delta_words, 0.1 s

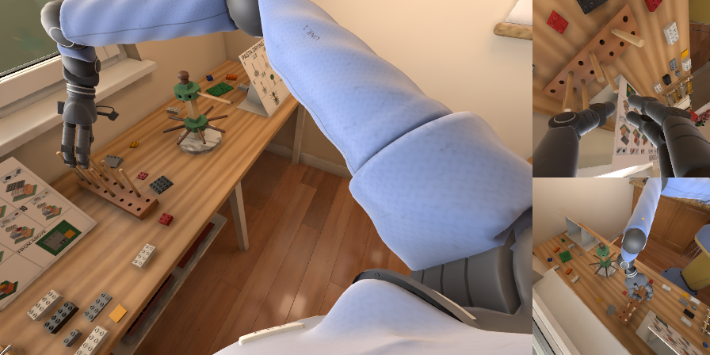R -536 481 479, -25 83 -49, 37 -39 -85, 18, tips 0 -21 176, 15 20 178, -15 19 178. Base. Camera 688, 0 76 65, 100 0 0

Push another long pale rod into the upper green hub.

R right 1 down 17 cw 1 tipleft 1 close 1t500500500i500501500m500500500 B500500500
